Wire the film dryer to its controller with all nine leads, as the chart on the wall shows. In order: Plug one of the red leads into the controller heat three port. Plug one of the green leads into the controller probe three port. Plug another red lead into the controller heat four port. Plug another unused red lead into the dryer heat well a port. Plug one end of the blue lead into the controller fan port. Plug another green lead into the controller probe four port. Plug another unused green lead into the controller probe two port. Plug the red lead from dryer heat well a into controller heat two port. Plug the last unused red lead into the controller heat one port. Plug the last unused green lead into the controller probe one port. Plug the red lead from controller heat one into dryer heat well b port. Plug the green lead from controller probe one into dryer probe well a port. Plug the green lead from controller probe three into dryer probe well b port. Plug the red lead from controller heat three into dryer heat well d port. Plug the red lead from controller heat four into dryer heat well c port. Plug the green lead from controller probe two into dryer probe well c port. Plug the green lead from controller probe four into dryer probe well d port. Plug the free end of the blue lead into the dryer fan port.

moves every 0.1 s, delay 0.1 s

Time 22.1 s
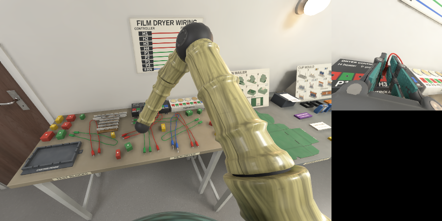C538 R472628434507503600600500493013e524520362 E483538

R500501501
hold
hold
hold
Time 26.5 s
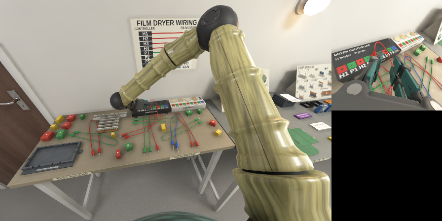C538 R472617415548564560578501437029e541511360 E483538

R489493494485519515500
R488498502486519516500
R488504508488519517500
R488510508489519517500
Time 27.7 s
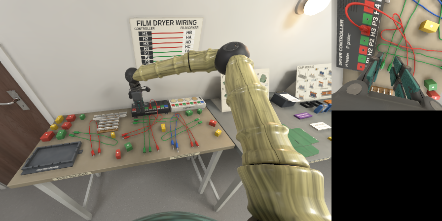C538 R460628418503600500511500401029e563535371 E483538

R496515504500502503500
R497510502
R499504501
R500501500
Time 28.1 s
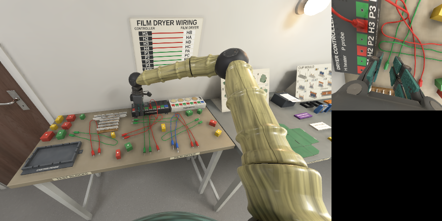C538 R458635419497600500505500400029e564540372 E483538

hold
hold
R499500500
hold
hold
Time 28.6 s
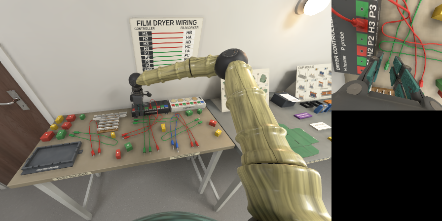C538 R457635419497600500505500400029e564540373 E483538

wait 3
R499504498500500500489
R498508497
R497513496
R496516495500501500500
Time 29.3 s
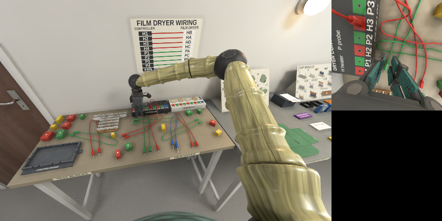C538 R457638418497600500506500400018e563541373 E483538

R496517495
R495516496
R496513497
R496510499
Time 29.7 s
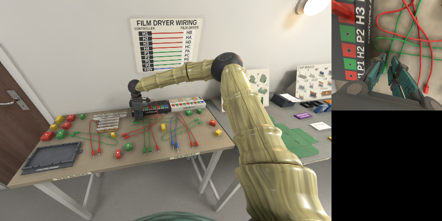C538 R455645417497600500505500400018e561544374 E483538

R497507500
R498505499
R499503499
hold
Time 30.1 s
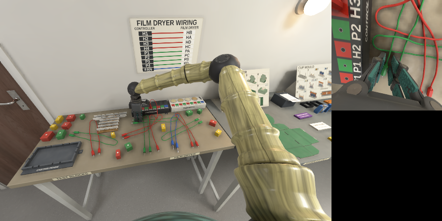C538 R454648416497600500505500400018e559545375 E483538

hold
R500499500499500500482
hold
R500500500500500500500
hold
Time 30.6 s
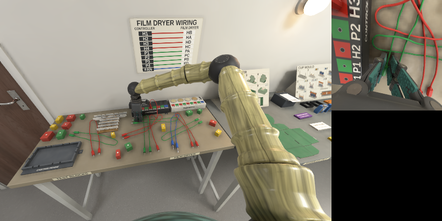C538 R454648417497600499505499400013e559545375 E483538

hold
hold
hold
R500491500e503498499
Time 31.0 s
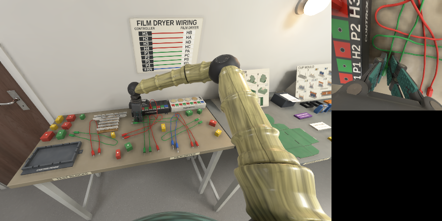C538 R454648417496600500505500400013e559545375 E483538

R500481499500499500500e505494498
R502472497500493500500
R504469494500486500500
R506471492500479500500
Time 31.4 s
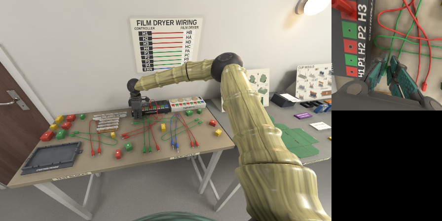C538 R455639416496600499512500401013e563541373 E483538

R507476490500474500500
R508480488500472499500
R510481487500471499500
R512481487500472500500
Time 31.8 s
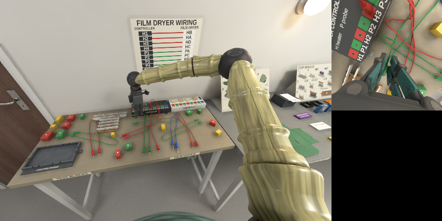C538 R458630412497600499544500410013e567539372 E483538

R513482487500472500500
R513483488500472500500e518500497
R514485489500472499500e517501497
R517487493504473497500e515495495
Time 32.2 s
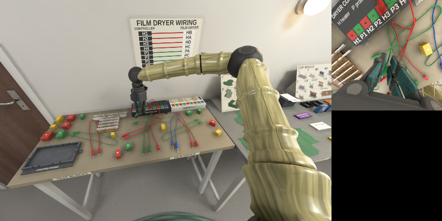C538 R464621406498600498581501441013e577537370 E483538

R519489496510475495500e514489493
R518491499515478494500
R516494501519481494500
R516497504522484494500
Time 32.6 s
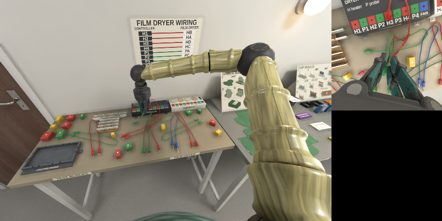C538 R471617405503599511596501470013e582533367 E483538

R517498506524487495500
R518499508526491497500
R519500510527495497500e512492493
R516501513528498497500e505497497
